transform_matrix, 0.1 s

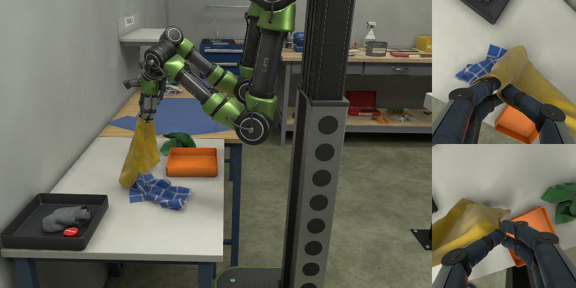R 463 -138 290, 17 0 -99, -32 -95 -5, 0, tips 0 -7 145, 12 4 147, -12 2 147. L 467 58 282, 16 0 -99, 46 -88 8, 0, tips 0 7 145, 12 -4 147, -12 -2 147. Base. Camera 229 1305 686, 0 -93 -37, -100 -1 1
right matrix: 0.931 -0.323 0.168 0.463 -0.327 -0.945 -0.001 -0.138 0.159 -0.054 -0.986 0.290; gripper: 0.000; thumb: 0.000 -0.007 0.145; index: 0.012 0.004 0.147; middle: -0.012 0.002 0.147
left matrix: 0.871 0.463 0.165 0.467 0.470 -0.883 -0.005 0.058 0.143 0.082 -0.986 0.282; gripper: 0.000; thumb: 0.000 0.007 0.145; index: 0.012 -0.004 0.147; middle: -0.012 -0.002 0.147
base: 0.000 0.000 0.000

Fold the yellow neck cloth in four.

right matrix: 0.921 -0.346 0.176 0.450 -0.352 -0.936 0.003 -0.116 0.164 -0.064 -0.984 0.317; thumb: 0.000 0.013 0.134; index: 0.012 -0.013 0.137; middle: -0.012 -0.015 0.137
left matrix: 0.870 0.464 0.168 0.453 0.471 -0.882 -0.002 0.084 0.148 0.081 -0.986 0.312; thumb: 0.000 -0.015 0.133; index: 0.012 0.013 0.138; middle: -0.012 0.017 0.138
